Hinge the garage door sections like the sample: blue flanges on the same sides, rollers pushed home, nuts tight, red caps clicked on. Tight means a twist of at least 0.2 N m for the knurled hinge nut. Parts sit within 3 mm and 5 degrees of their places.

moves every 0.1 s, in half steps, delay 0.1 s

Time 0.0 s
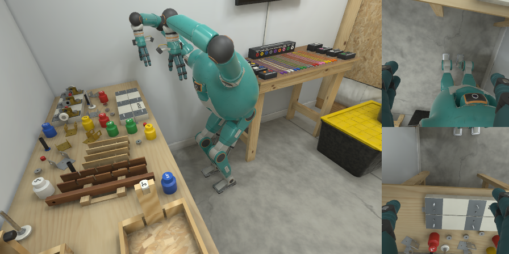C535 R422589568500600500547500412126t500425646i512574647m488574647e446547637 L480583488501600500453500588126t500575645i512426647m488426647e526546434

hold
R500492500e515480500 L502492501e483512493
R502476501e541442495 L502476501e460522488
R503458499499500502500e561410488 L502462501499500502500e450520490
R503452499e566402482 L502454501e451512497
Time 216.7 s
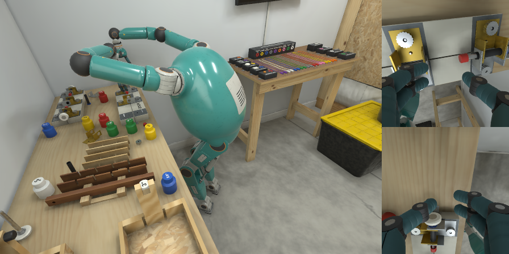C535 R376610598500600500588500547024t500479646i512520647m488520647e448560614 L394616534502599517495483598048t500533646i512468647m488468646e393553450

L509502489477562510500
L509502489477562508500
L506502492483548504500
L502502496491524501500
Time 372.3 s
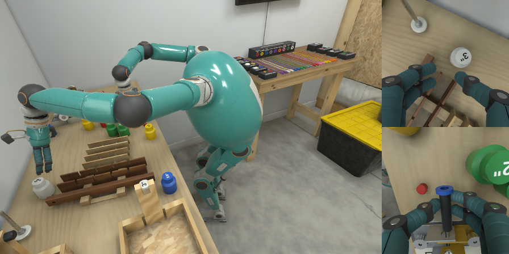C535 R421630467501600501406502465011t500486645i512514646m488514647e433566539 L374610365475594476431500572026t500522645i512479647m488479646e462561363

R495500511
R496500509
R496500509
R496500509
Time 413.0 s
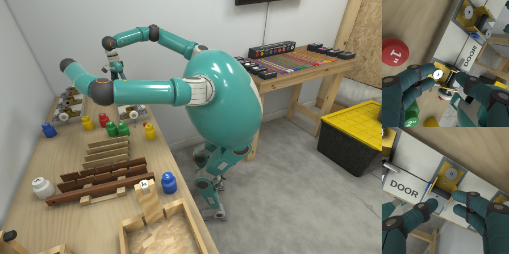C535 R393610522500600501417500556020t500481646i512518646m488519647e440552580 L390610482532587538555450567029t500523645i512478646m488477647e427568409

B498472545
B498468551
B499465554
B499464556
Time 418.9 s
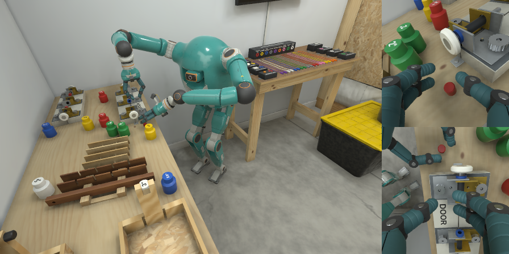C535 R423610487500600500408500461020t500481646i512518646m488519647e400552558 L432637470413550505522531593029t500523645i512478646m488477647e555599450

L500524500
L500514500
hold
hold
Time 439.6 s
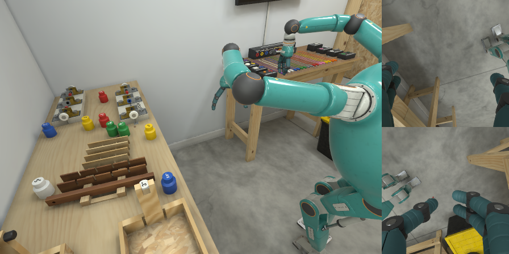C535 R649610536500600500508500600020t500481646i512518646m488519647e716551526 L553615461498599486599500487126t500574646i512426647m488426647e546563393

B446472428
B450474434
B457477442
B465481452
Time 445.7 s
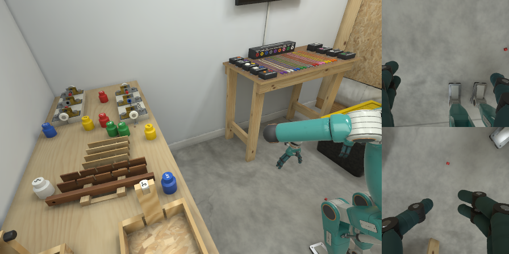C535 R738746498500600499447500415035t500474646i512526647m488525647e799645489 L645745479500600499598500519126t500574646i512426647m488426647e590652441

R500544500e509554495 L499542502e498548499
R500544500e509554495 L500544500e498548499
R500540500e508550497 L500540500e497546501
R500542500e508552497 L500542500e498548499
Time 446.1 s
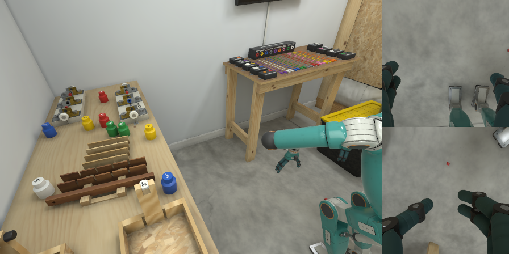C535 R738754498500600499447500415035t500474646i512526647m488525647e800656488 L645753479500600499598500519126t500574646i512426647m488426647e590662441

R500542500e508552497 L500542500e497548501
R500540500e507552499 L500540500e497546501
R499542502e507552499 L499542502e497548501
R500542500e507552499 L500542500e497548501
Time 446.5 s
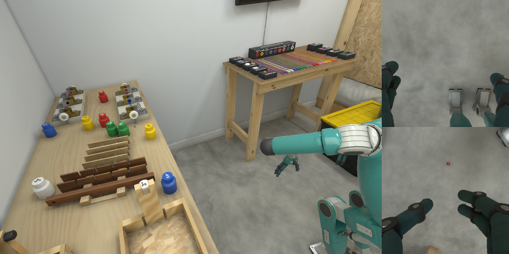C535 R738763498501600499447500415035t500474646i512526647m488525647e801668488 L645762480500600499598500519126t500574646i512426647m488426647e589672441

R500542500e508554497 L501542498e497548501
R500542500e508554497 L500540500e495548502
R500540500e507554499 L499540502e495550502
R499540502e509554499 L499540502e495550502
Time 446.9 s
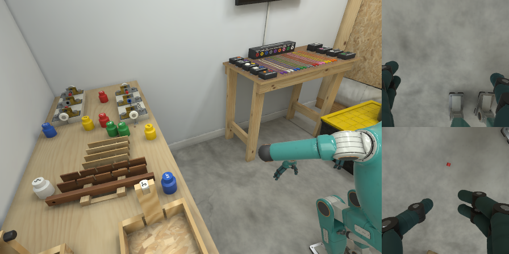C535 R738773498500600499447500415035t500474646i512526647m488525647e803680487 L645772480500600499598500519126t500574646i512426647m488426647e588683441

R500544500e507558499 L500544500e495552502
R500542500e509556499 L500542500e495552502
R500542500e508558497 L500542500e495552502
R499542502e508558497 L500540500e495552502
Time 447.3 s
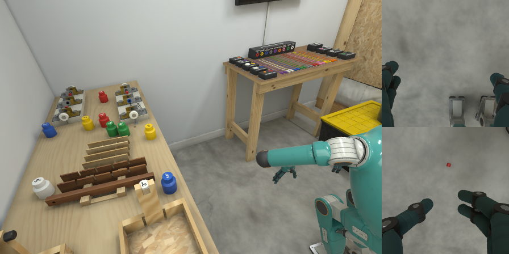C535 R738781498501600499447500415035t500474646i512526647m488525647e804692487 L645780480500600499598500520126t500574646i512426647m488426647e587694442

R500540500e508558497 L499540502e495552502
R501538503e510556496 L499538502e495550502
R499538502e509558495 L500538500e495550502
R500532500e509556495 L500532500e493548501
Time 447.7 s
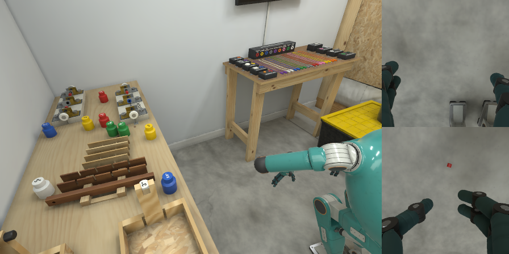C535 R738789498500600499447500415035t500474646i512526647m488525647e806705486 L645789480500600499598500519126t500574646i512426647m488426647e586705442

R500524500e510552496 L499526502e490544503
R499518502502500501500e508542490 L499516502502500501500e496534500
Re505528487 L500510500e499520497
L500502500e502508496
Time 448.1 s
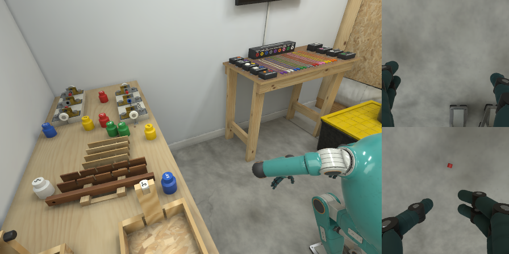C535 R738794499500600500447500415035t500474646i512526647m488525647e808714485 L645793480500600500598500519126t500574646i512426647m488426647e584712442

hold
hold
hold
hold
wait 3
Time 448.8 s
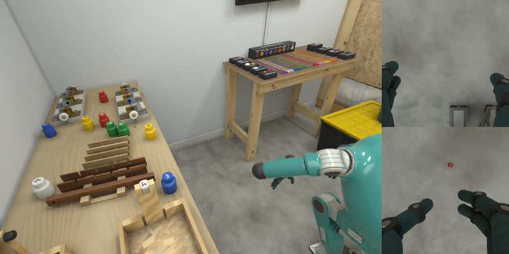C535 R738794499500600500447500415035t500474646i512526647m488525647e808714484 L645793480500600500598500519126t500574646i512426647m488426647e584712442

hold
R505530493t500503500i500497500m500497500
R510560487t500505499i500497499m500496499
R515584480t500502500i500497500m500497500
R515596478t500506498i500496499m500495498
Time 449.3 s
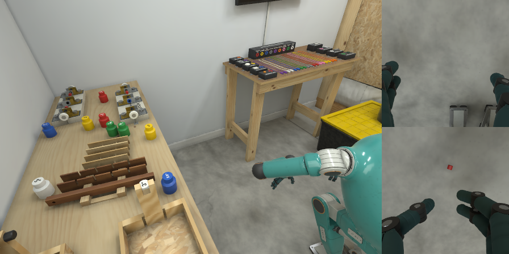C535 R740808496500600500447500415029t500477645i512523646m488522647e807718481 L645793480500600500598500519126t500574646i512426647m488426647e584712442

R516602476t500499500i500499500m500500501
R514598476m500501500
R514594476500498500500i500501501
R515588480e476530479
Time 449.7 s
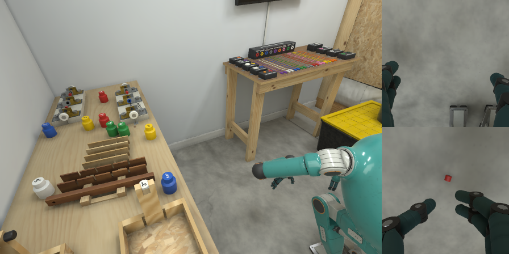C535 R743826491500600500448500415028t500477645i512522646m488522647e803727474 L645793480500600500598500519126t500574646i512426647m488426647e584712442

R510574487e476524486
R506558490
R503534493
hold
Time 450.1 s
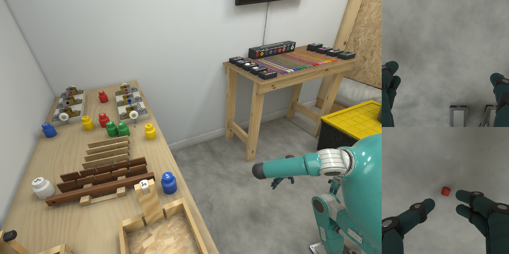C535 R745839489500600500448500415029t500476645i512523647m488523647e798732471 L645793480500600500598500519126t500574646i512426647m488426647e584712442

hold
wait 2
R502502501
R500506500
R500510500
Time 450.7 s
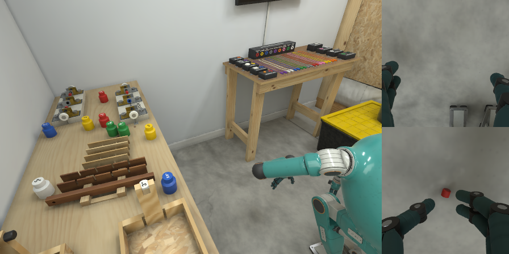C535 R744840489500600500448500415029t500476645i512523647m488523647e798732471 L645793480500600500598500519126t500574646i512426647m488426647e584712442

R500510500
R500512500
R498512499
R498512499
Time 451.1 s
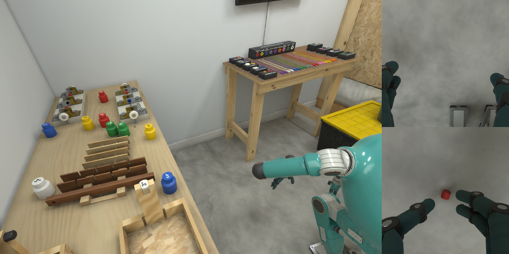C535 R745842489500600500448500415029t500476645i512523647m488523647e796733470 L645793480500600500598500519126t500574646i512426647m488426647e584712442

R499510502
R499510502
R500512500
R500512500
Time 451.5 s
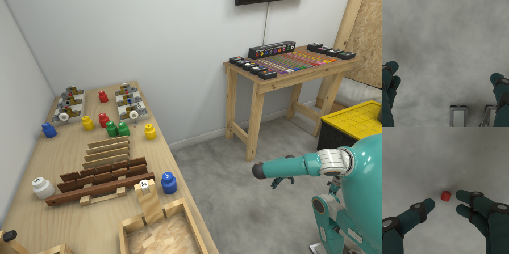C535 R744844489500600500448500415029t500476645i512523647m488523647e795734470 L645793480500600500598500519126t500574646i512426647m488426647e584712442

R500512500
R500512500
R500512500
R500510500
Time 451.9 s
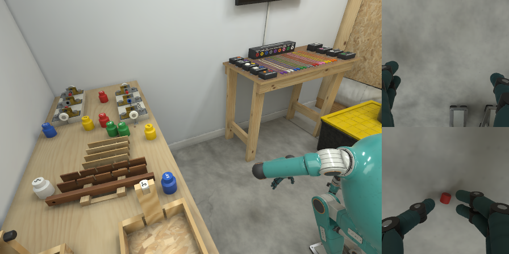C535 R744847489500600500448500415029t500476645i512523647m488523647e793735469 L645793480500600500598500519126t500574646i512426647m488426647e584712442

R498510499
R500512500
R500512500
R500512500
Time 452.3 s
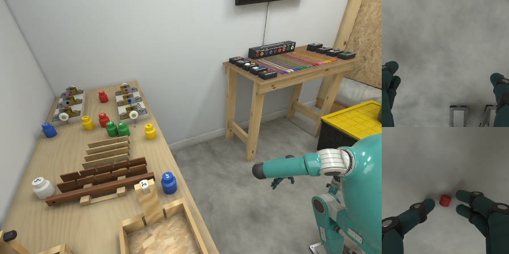C535 R744850489500600500448500415029t500476645i512523647m488523647e791736469 L645793480500600500598500519126t500574646i512426647m488426647e584712442

R500510500
R499510502
R499512502
R500512500
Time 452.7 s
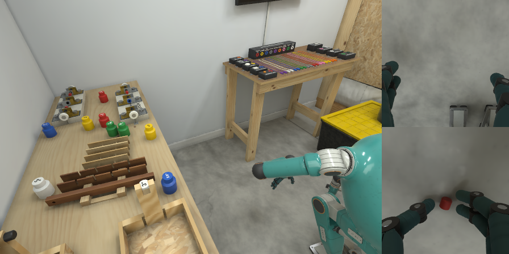C535 R744852489500600500448500415029t500476645i512523647m488523647e789738468 L645793480500600500598500519126t500574646i512426647m488426647e584712442

R501512498
R498512499
R500512500
R500510500
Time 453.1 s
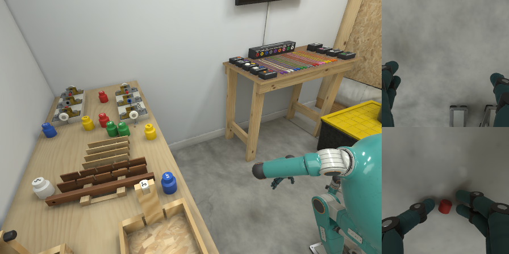C535 R744855489500600500448500415029t500476645i512523647m488523647e787739468 L645793480500600500598500519126t500574646i512426647m488426647e584712442

R500510500
R500508500
R500504500
hold
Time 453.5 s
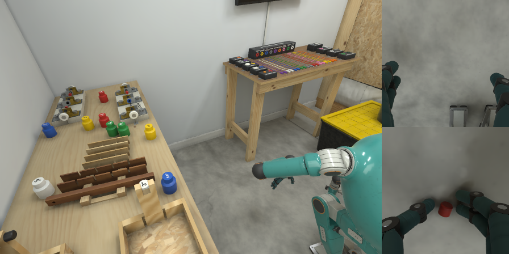C535 R744856489500600500448500415029t500476645i512522647m488522646e786739468 L645793480500600500598500519126t500574646i512426647m488426647e584712442

hold
Rt500504500i500495500m500496500
hold
Rt500504500m500495500
Rt500504500i500495500m500495500
Rt500504500i500494500m500496500
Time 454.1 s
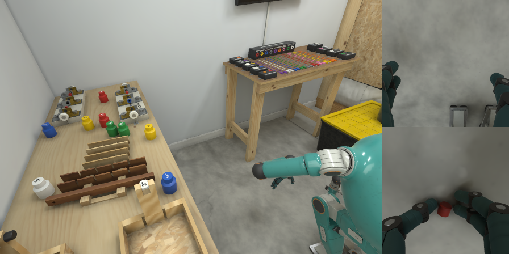C535 R744856488500600499448499415021t500481645i512521647m488518646e785739468 L645793480500600500598500519126t500574646i512426647m488426647e584712442

Rt500504500m500495500
Rt500504500i500494499m500495500
R503504503t500504500i500493499m500495500
Rt500499500m500501500
